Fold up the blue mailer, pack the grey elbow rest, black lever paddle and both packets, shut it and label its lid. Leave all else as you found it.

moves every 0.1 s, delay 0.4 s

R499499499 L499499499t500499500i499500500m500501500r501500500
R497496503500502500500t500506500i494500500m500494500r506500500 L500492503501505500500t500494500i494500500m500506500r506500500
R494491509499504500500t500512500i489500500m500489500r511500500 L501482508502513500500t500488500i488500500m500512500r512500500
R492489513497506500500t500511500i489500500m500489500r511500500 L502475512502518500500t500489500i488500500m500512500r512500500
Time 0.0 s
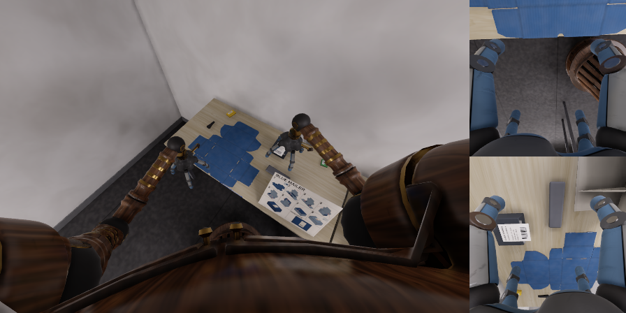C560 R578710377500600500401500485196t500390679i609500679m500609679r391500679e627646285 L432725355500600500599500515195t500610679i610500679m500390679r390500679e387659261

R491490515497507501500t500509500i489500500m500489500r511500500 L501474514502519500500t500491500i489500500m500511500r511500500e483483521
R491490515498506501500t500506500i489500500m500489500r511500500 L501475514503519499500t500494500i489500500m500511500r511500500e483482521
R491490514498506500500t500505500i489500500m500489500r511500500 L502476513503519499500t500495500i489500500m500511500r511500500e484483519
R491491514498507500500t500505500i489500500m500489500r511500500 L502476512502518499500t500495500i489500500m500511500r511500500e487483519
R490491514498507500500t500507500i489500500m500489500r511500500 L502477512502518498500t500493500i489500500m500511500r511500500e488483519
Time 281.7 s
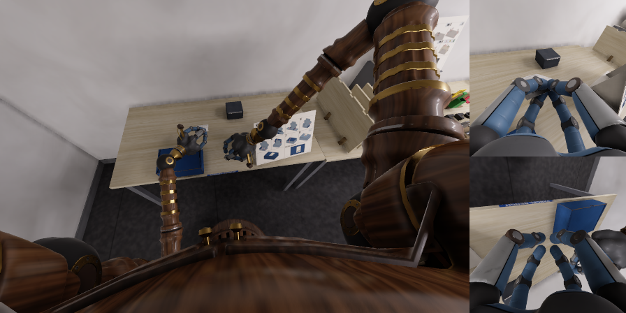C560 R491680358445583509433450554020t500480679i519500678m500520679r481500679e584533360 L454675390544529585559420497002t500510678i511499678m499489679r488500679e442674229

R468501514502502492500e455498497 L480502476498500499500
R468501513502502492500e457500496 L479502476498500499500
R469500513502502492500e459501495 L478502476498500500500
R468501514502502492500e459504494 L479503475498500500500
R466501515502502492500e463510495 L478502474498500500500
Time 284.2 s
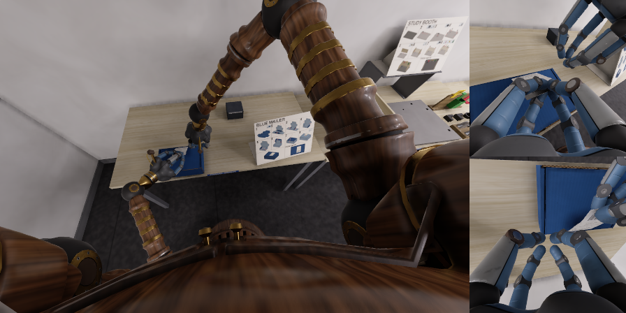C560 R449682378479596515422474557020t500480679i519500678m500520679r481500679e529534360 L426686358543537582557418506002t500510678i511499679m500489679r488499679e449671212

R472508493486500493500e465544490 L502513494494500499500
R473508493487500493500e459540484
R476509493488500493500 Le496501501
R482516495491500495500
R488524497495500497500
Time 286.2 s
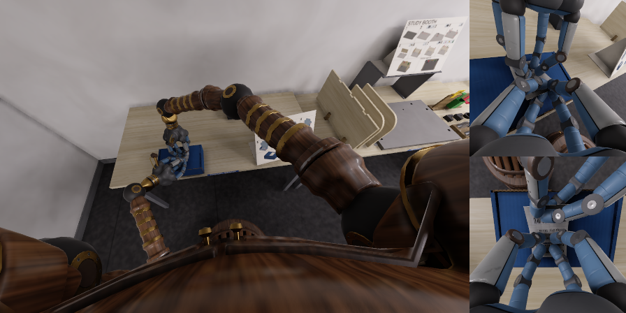C560 R423699372504595470421522558016t500480679i519500678m501516677r484498677e504586350 L426695354544547577555418518003t500510679i512499679m499488679r488499680e449671211

Rm496512505r489505505 Lt500506500r493501500
Rm496512506 Lr493502500
Rm496513506r488506506 Li502501500m501497500r494503500
Rr487506506 Lr495504500
Rm495514506
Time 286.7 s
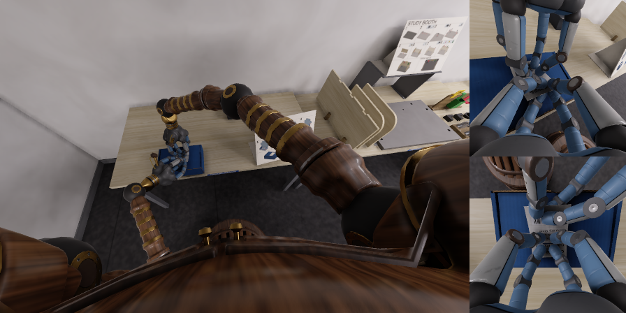C560 R423699372504595470421522558017t500480679i519500678m501517677r483499677e504586350 L426695354544547577555419518009t500514679i515499679m499485679r485498679e449671211

Rr486506506 L501499497m501496500r495505501
Rm496515507 Lm501496501
L502499497r496505502
Rm496516507r485506507 L502499496r496505502
Lr498503502
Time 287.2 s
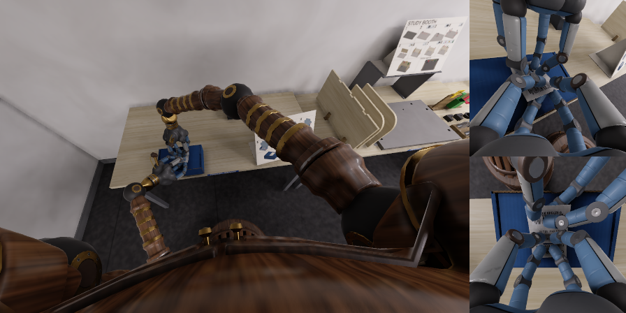C560 R423699371504595470421522558017t500480679i519500678m500517677r483499677e504586350 L426695355544547577555419518016t500518679i518500679m500483678r482498677e449671211

Rm496517507r485506507 L501499498r502498500
Rm497517507 L501499499m499499501r503497500
Rr484505507 L501499498
Rm497517507 L501498497m499500500r502499500
Rm497518507 L501497496m499502499
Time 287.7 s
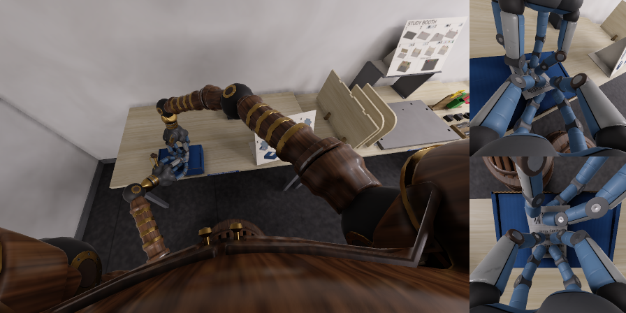C560 R423699372504595470421522558018t500480679i519500678m499518678r482500678e503586350 L426695354544547577555419518019t500518679i519500679m501480679r478503679e449671211

L501497495
Rm498518507r483505507 L501497492
Rm498519507 L502496489m500501500
Rr482505507 L503494487
L503493486
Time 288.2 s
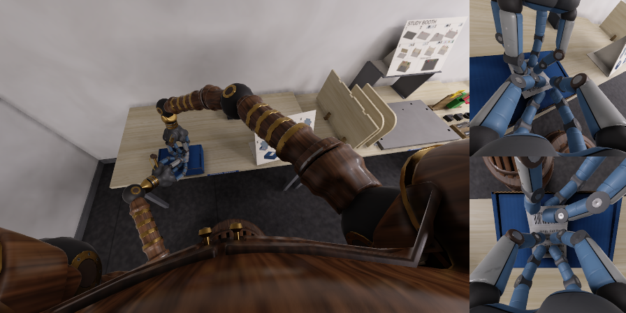C560 R423699372504595470421522558019t500480679i519500678m499518678r482501678e503586350 L427694352544547577555419518019t500518679i519500679m500480679r481500679e449670210

Rr482504507 L502496491
Rm499520508
Rr481504507 L501499500
hold
Rr481503507
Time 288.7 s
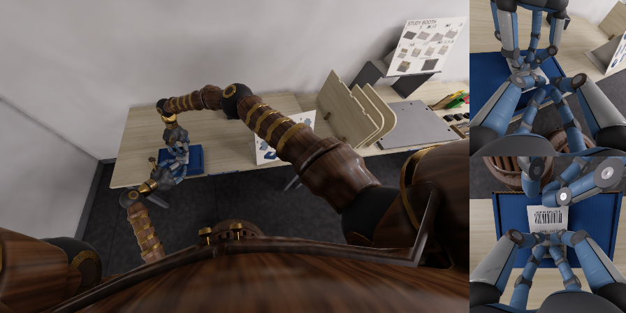C560 R423698372504595470421522558019t500480679i519500678m499519678r482501678e503586350 L427692347544547577555419518018t500518679i519500679m500481679r481500679e452669205

Rm500521508r480503507
L501500500
hold
Rr480503507
Rm501522508
hold
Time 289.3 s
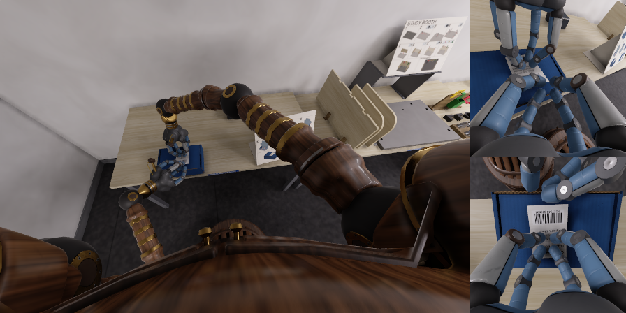C560 R423698372504595470421522558019t500480679i519500678m499519678r481501678e503586350 L427691346544547577555419518018t500518679i519500679m500481679r481500679e452669204

Rm501522508
R502505499r480502508 L502500493501502500500e497499496
R502501499m501523508 L503500478504507498500e496496488
R502498501r481502507 L502503469506510497500
R501496503m500518506 L502510470506510497500
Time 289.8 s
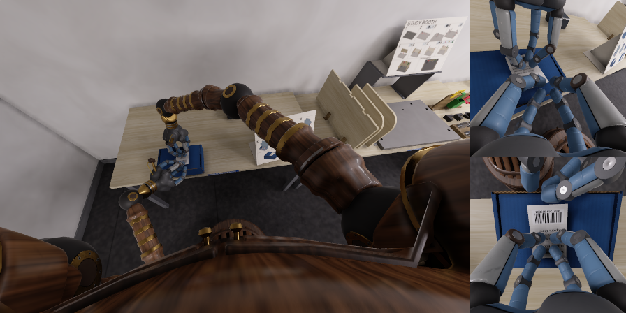C560 R423698372504595470421522558019t500480679i519500678m499519678r481501678e503586350 L428691346544547577555418518018t500518679i519500679m500481679r481500679e452669204

R500497506m499513504r488502504 L501520480505508497500
R499500509m499507503r494501502 L501529493
R499503508m498501501r499501501 L501534501
R500506504m497498500r502501500 L501535503
R501508502m496497499r503503499 L500529505
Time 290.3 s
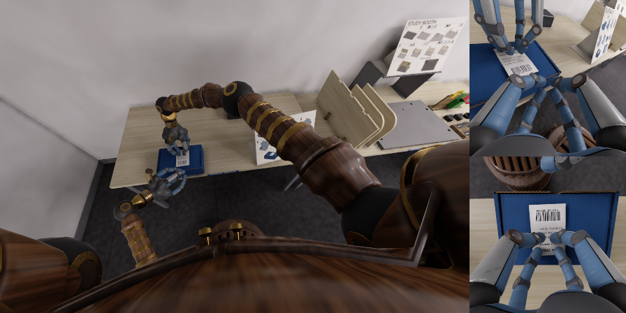C560 R423696372504595470421522558033t500480679i519500678m501533684r468501684e504585351 L429694334556539573553416504018t500518679i519500679m500481679r481500679e452667198

R501510500m495497499r504505498 L499517510
R502511499m494497499r504506498 L499506511
Rm493497499r503506499 L500501506
Rm493499500r502506500
Rm493501500r500505500 Li502499501
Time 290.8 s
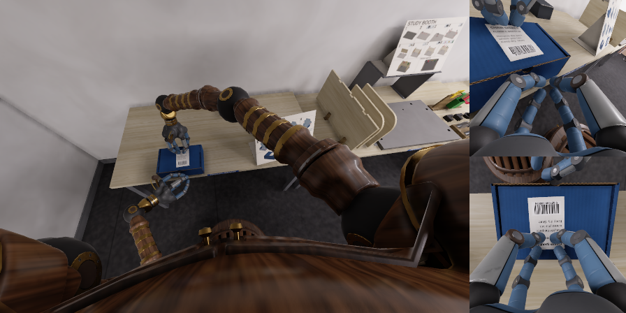C560 R421697376504595470421522558028t500480679i519500678m504528682r473497682e501588348 L429711335558536573552415501018t500518679i519500679m500481679r481500679e450668201

Rm494502501
R503505494m494503502 Li503499501
R503504489r496503502
R504504485
R505504484m499505503r496500503 Li503499502
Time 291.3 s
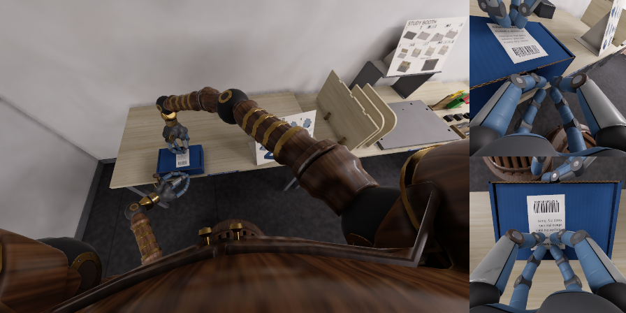C560 R421699376504595470421521558019t500480679i519500678m500519678r482501678e500589347 L428712337558537573552415501018t500518679i517500678m500481679r481500679e449669204

R505504483m500506503r495498503 Li504499502
R504504483m501507504
R504504483m502507504r494497504
R504504483m503508504r494497504
R504504483m504508504r494497504
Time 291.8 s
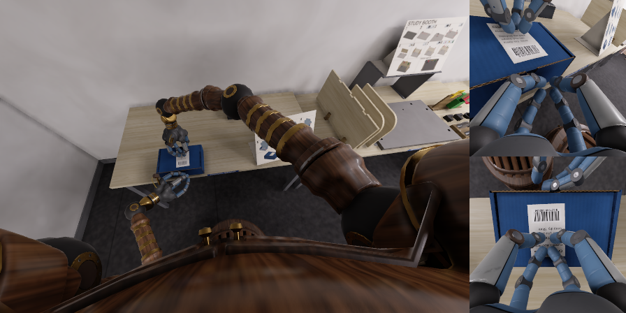C560 R422699371504595470421521558018t500480679i519500678m495517677r482504678e504587350 L429712337558537573553415502017t500518679i518500678m500481679r481500679e449669203

R504505482m504507504r494496503
R504505482m505507504 Li504499502
R504505482
R504504483m504507503
R504504483 Li504499501
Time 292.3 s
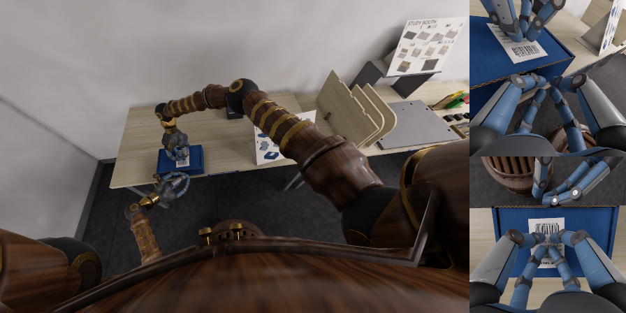C560 R423698363504596471421521558020t500480679i519500678m497519679r481501679e509584353 L428712337558537573553415501017t500518679i518500679m500481679r481500679e449669203

R504504483r495499502
R504504484 Li505499501
R504504484r495500502
R504504483
R503504486m500505502
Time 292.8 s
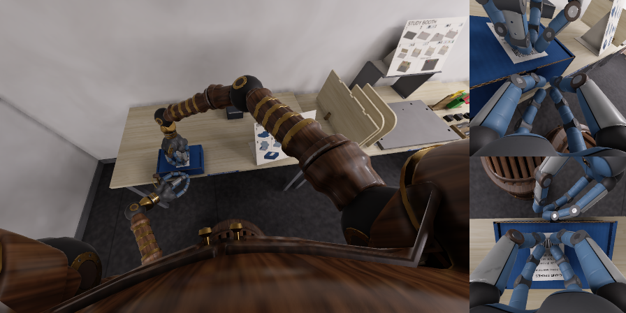C560 R424699355504595470421521558021t500480679i519500678m501521679r480499679e511583355 L429712337558537573553415501017t500518679i518500679m500481679r481500679e449669203

R502504491r496500502
Li506499503
Rm501504502r496501502
hold
R504494498t500495500i506500501m501509502r491502502 L500496496t500505500i511499502m500495500r495500500
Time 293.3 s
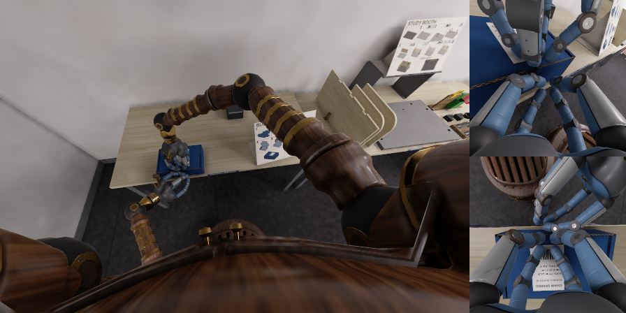C560 R425699350504595470421521558022t500480679i519500678m500521679r480499679e513582356 L428712337558537573553415502017t500518679i518500678m500481679r481500679e449669203

R507476500500500500500t500489500i511500500m501516501r484502501e509482507 L499490486t500511500i518499502m500489500r489500500
R513462507502500501500t500485500i516500500m500517499r483501499e518470512 L497483480t500516500i523499500m500484500r484500500
R524460514503500502500t500483500i518500500m499515498r485500498e527467515 L494478481t500517500i518500499m500482500r482500500
R532467519504500502500t500485500i517500501m499511499r488499499 L492476485t500516500i512501498m500483500r483500500
R534472521504500502500 L490475488i505501499
R534473522504500501500i506500500e535474510 L489475488e499501500
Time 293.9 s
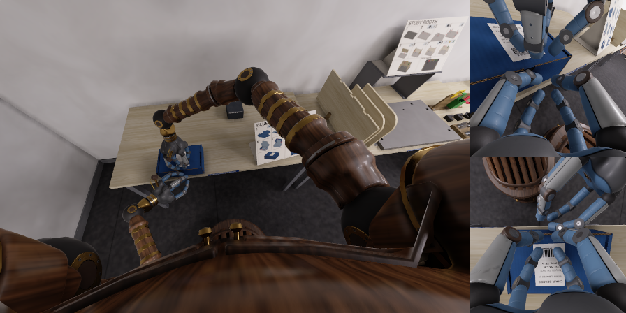C560 R428690350504596472421520558044t500470679i528500678m501534680r467501680e518574358 L428708332558537573553415502036t500529679i534499680m500473679r473500679e452667199

R534473522504500501500r499500500e534472507 L489476487e499501499
R535473522504500501500e535472505 L489476487
R535473522505500501500 L489475487
R529478517504500501500 L492480490
R515489508 L497490495
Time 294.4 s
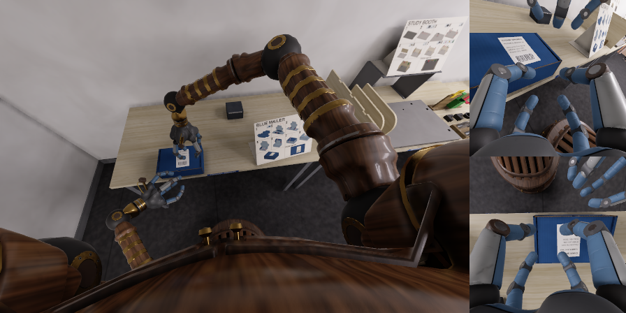C560 R444676361500598479421513559070t500455679i544500679m500544679r455500679e534561364 L422696325558537573553415502069t500544679i545500679m500456679r456500679e452666197

hold
hold
hold
hold
hold
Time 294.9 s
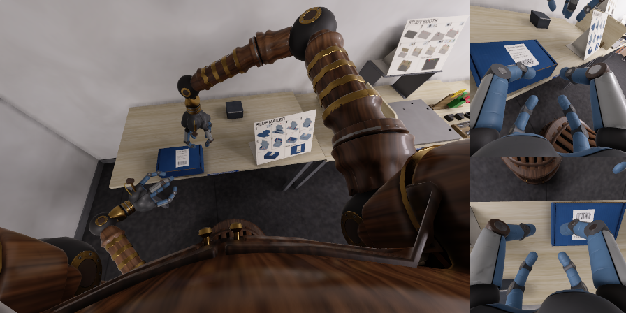C560 R456665370498599485420508560070t500455679i545500679m500545679r455500679e549548366 L417686321558537573553415502069t500544679i545500679m500456679r456500679e451666197

L502499498
hold
R501499499 L501499499
hold
hold
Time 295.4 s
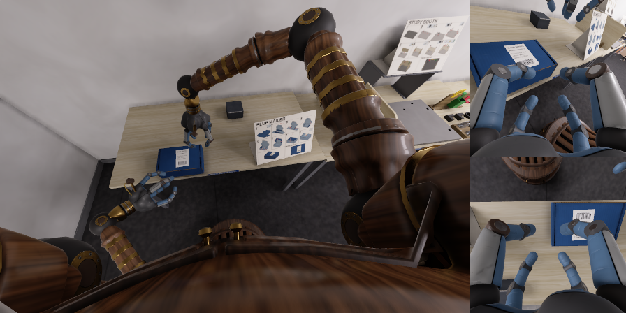C560 R456665370499599485421508560070t500455679i545500679m500545679r455500679e549548366 L418686321558537573553415502069t500544679i545500679m500456679r456500679e451666197

hold
hold
hold
hold
hold
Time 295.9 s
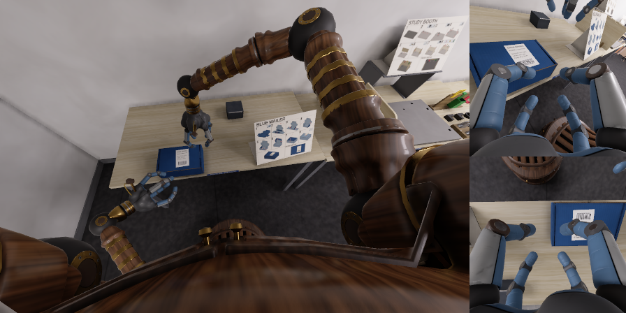C560 R456665370499599485421508560070t500455679i545500679m500545679r455500679e550548366 L418686321558537573553415502069t500544679i545500679m500456679r456500679e452666197

hold
hold
hold
hold
hold
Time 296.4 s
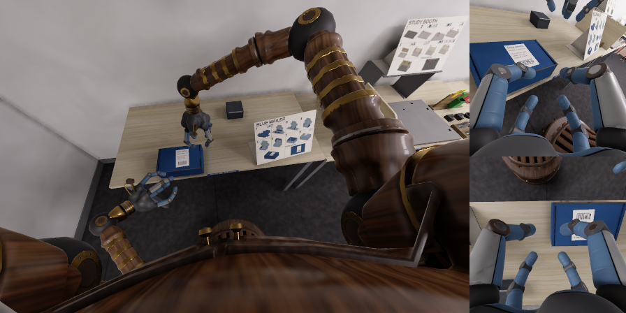C560 R456665370499599485421508560070t500455679i545500679m500545679r455500679e549548366 L418686321558537573553415502069t500544679i545500679m500456679r456500679e451666197

done
